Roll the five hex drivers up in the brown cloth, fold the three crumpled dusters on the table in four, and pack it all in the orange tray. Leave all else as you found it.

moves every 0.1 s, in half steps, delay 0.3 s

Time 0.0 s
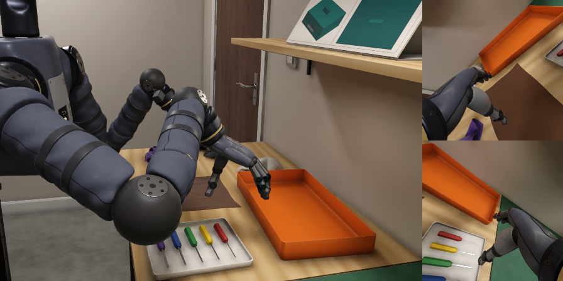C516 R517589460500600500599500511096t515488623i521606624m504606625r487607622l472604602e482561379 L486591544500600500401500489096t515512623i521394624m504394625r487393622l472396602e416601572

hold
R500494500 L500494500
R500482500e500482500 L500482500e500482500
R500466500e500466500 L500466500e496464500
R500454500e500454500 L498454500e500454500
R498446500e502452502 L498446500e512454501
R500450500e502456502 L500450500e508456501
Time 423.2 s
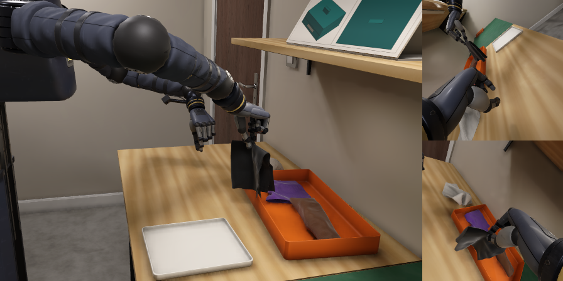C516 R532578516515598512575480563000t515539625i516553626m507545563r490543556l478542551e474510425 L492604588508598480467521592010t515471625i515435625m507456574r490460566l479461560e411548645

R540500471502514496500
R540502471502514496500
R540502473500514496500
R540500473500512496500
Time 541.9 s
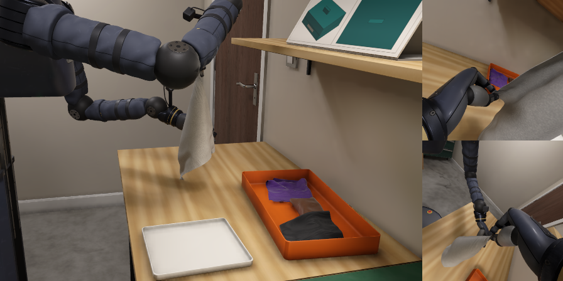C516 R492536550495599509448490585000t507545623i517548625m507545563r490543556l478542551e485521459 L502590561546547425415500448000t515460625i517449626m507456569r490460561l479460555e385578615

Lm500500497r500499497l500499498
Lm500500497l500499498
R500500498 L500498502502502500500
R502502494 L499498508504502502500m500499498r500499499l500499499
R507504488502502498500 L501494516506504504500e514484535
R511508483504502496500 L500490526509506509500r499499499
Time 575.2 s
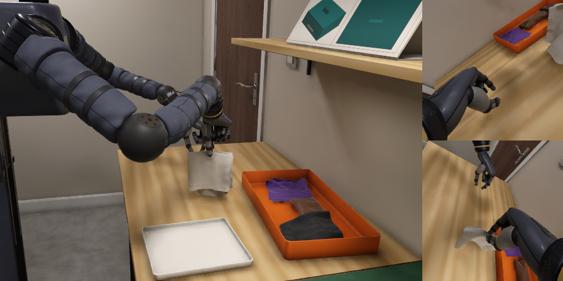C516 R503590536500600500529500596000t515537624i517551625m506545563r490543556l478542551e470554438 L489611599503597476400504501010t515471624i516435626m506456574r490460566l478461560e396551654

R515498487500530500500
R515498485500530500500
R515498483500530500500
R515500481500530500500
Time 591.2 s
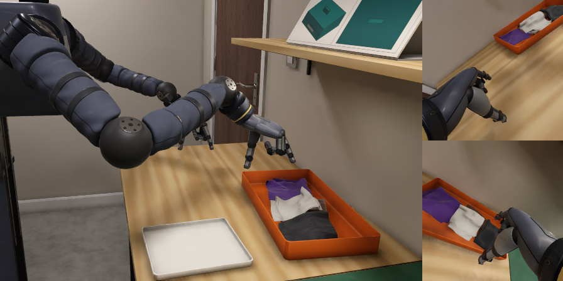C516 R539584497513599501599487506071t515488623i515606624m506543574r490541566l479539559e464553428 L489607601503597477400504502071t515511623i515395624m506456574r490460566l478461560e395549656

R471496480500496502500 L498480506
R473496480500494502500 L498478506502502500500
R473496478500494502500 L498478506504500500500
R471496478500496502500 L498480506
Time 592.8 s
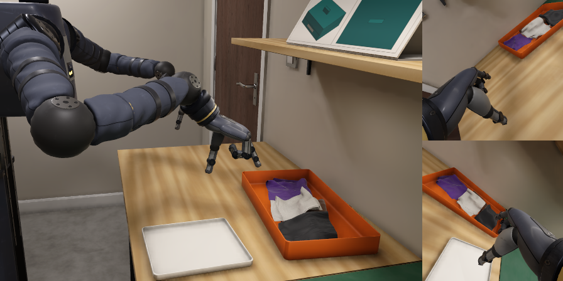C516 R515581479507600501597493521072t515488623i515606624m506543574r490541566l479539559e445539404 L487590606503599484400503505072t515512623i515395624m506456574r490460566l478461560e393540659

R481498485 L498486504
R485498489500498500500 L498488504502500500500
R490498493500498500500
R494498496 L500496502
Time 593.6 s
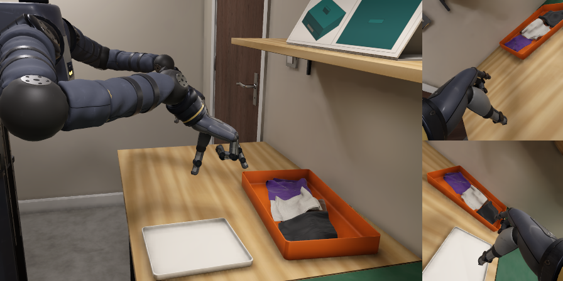C516 R509580474506600501597494525072t515488623i515606624m506543574r490541566l479539559e439531398 L486585607502599486400503506072t515512623i515395624m506456574r490460566l478461560e393538660

hold
hold
hold
hold
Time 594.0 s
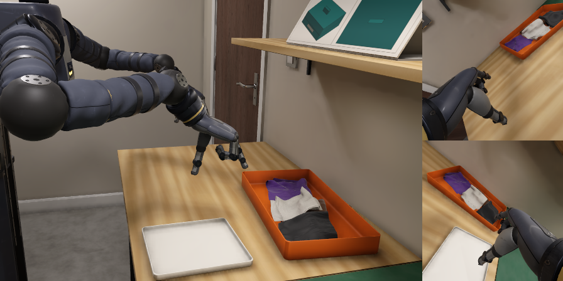C516 R509580474506600501597494525072t515488623i515606624m506543574r490541566l479539559e439531398 L486585607502599486400503506072t515512623i515395624m506456574r490460566l478461560e393538660

hold
hold
hold
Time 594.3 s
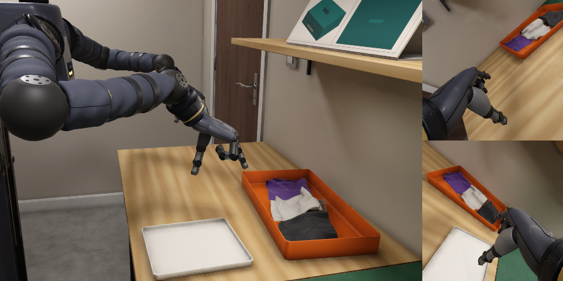C516 R509580474506600501597494525072t515488623i515606624m506543574r490541566l479539559e439531398 L486585607502599486400503506072t515512623i515395624m506456574r490460566l478461560e393538660

hold
hold
hold
hold
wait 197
done
